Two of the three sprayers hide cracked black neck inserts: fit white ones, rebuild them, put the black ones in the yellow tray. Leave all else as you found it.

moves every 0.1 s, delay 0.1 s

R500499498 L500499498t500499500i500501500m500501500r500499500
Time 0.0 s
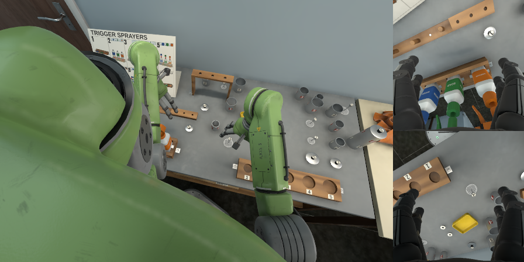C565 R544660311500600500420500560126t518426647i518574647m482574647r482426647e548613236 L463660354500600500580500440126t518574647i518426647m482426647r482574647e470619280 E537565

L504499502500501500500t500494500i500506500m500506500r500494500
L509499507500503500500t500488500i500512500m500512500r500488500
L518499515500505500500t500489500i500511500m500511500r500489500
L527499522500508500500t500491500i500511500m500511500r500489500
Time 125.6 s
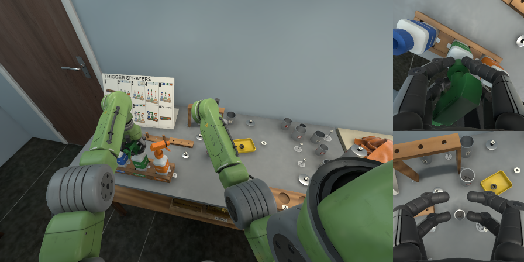C548 R522655395521582553593500463024t518479631i518520631m482521631r482479631e534611288 L436661364500600500595500530010t520512645i518487645m482487645r482513646e445591287 E478548

L500498498500491500500t499491496i500516493m500517493r500483493
L501498498500497500500t499490496i500517493m500518493r500482492
Lm500518492
Li500516493
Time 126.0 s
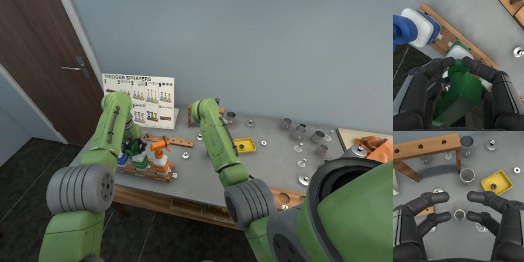C548 R523655395521582553593500463024t518479631i518520631m482520631r482479631e534611288 L436661364500600500591500542010t520512645i518487645m482487646r482513646e445591287 E478548

Lt499491496i500515494m500516493r500483493
Li500514494r500484493
Re499499502 Lt499496498i500509497m500510496r500490496e499504502
Lt499504500i500499499m500499499r500501499
Re499499502 L500498498500501500500t499510501i500492501m500491501r500509501e499506502
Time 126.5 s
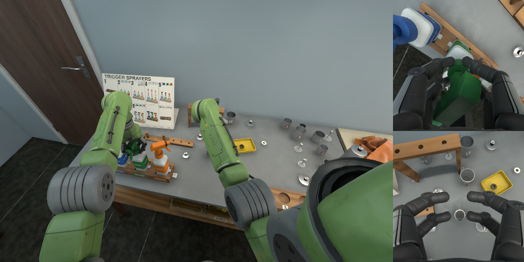C548 R523654395521582553593500463024t518479631i518520631m482520631r482479631e534610288 L436661364500600500591500542011t519513646i518486646m482486646r482514646e445591287 E478548

L500498498500503500500t499510501i500491501m500490501r500509501
L500499498500508500500t499508501i500491501m500491501r500509501
L500499498500515500500t500503500m500496500r500504500
L500500498500528500500t501500500i500499500m500499500r500501500
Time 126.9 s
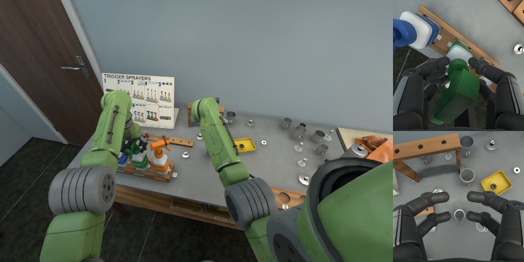C548 R522654395521582553593500463024t518479631i518520631m482521631r482479631e534609288 L436660364500600500594500535031t518524647i518477647m482477647r482523647e445593287 E478548

L500500499500540500500t500499500m500501500
L500500499500549500500
L500499498500554500500
L500500498500556500500
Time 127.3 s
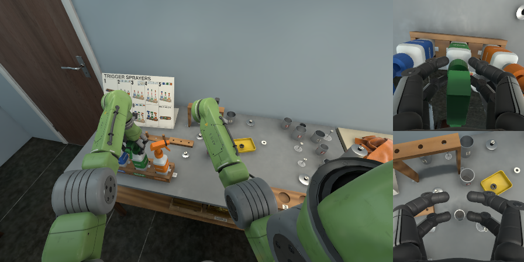C548 R522654395521582553593500463024t518479631i518520631m482521631r482479631e534609288 L436660364500600500599500486031t518523647i518476647m482477647r482523647e445595287 E478548

L500499498500557500500
L500499498500557500500
L500499498500557500500
L500499499500556500500
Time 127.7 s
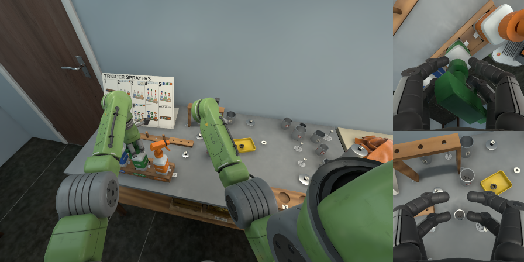C548 R522654395521582553593500463024t518479631i518520631m482521631r482479631e534609288 L436660364500600500550500413031t518523647i518477647m482477647r482523647e445598287 E478548

L500499499500556500500
L499499499500557500500
L499499498500557500500
L500499498500556500500
